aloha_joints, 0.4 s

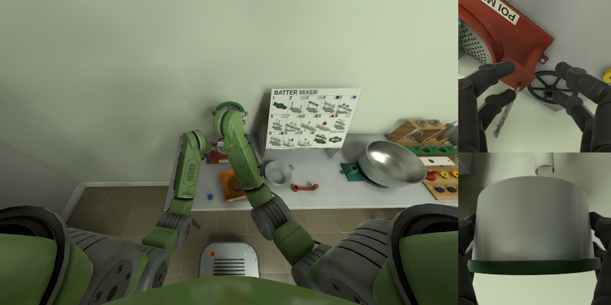R joints -29 -4 60 73 127 96 86, 641 -4 335, 80 -2 -60, 3 100 1, 112, tips 19 -66 149, 18 62 148, -18 68 146, -18 -70 145. L joints -10 1 25 92 140 113 96, 579 125 140, 42 -2 -91, -50 83 -26, 43, tips 19 30 147, 18 -29 147, -18 -30 147, -18 30 147. Torso joints 837. Base. Head 0 55. Camera 107 1 813, 58 0 -82, 0 -100 0
[-0.171, 0.013, 0.440, 1.602, 2.443, 1.976, 1.673, 0.34, 0.019, 0.030, 0.147, 0.018, -0.029, 0.147, -0.018, -0.030, 0.147, -0.018, 0.030, 0.147, -0.507, -0.077, 1.042, 1.268, 2.209, 1.671, 1.497, 0.89, 0.019, -0.066, 0.149, 0.018, 0.062, 0.148, -0.018, 0.068, 0.146, -0.018, -0.070, 0.145, 0.837, 0.000, 0.000, 0.000, -0.005, 0.955]

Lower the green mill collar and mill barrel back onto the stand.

[-0.051, 0.074, 0.410, 1.523, 2.433, 2.076, 1.786, 0.34, 0.019, 0.030, 0.147, 0.018, -0.028, 0.147, -0.018, -0.030, 0.147, -0.018, 0.030, 0.146, -0.514, -0.049, 1.015, 1.195, 2.262, 1.628, 1.502, 0.77, 0.017, -0.029, 0.151, 0.019, 0.005, 0.141, -0.017, 0.042, 0.151, -0.017, -0.044, 0.150, 0.837, 0.000, 0.000, 0.000, -0.003, 0.955]
